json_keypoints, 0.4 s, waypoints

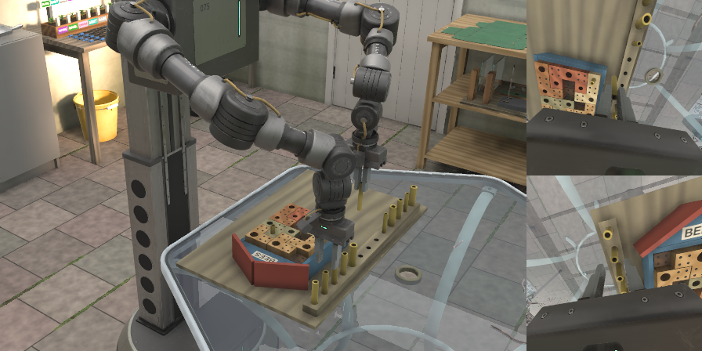R 572 -159 851, 0 0 -100, -100 2 0, 34. L 527 93 929, 1 0 -100, 100 -2 1, 11. Base. Camera 1184 -1312 1772, -50 72 -47, 82 57 1
{"right": {"points": [571.9, -159.6, 970.7, 598.7, -159.6, 850.7, 545.2, -158.5, 850.7]}, "left": {"points": [525.5, 92.3, 1048.6, 541.9, 92.2, 928.7, 511.2, 92.9, 928.5]}, "base": [0.0, 0.0, 0.000]}

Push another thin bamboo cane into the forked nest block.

{"right": {"points": [571.8, -160.6, 970.5, 598.7, -160.5, 850.5, 545.2, -159.5, 850.4]}, "left": {"points": [442.9, 28.1, 1038.6, 453.5, 27.9, 918.6, 433.5, 28.4, 918.5]}, "base": [0.1, 0.0, 0.000]}
